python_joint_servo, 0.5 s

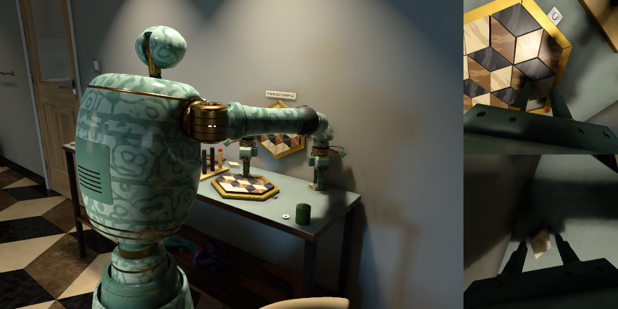R joints 100 30 -115 51 -97 82 46, 649 -312 786, 0 1 -100, -78 -63 0, 56. L joints 100 -1 -106 69 119 -88 36, 530 -41 801, 0 0 -100, 87 50 0, 37. Torso joints 235. Base. Camera -583 -883 1305, 74 61 -29, 64 -77 0
right.servo_j([1.753, 0.517, -2.003, 0.883, -1.701, 1.424, 0.805])
right.gripper.move(0.056)
left.servo_j([1.737, -0.013, -1.853, 1.212, 2.074, -1.536, 0.628])
left.gripper.move(0.037)
torso.move(0.235)
base.move(0.000, 0.000, 0.000)

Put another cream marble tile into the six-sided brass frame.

right.servo_j([1.751, 0.512, -2.002, 0.875, -1.699, 1.426, 0.801])
right.gripper.move(0.029)
left.servo_j([1.736, -0.012, -1.853, 1.212, 2.074, -1.536, 0.628])
left.gripper.move(0.052)
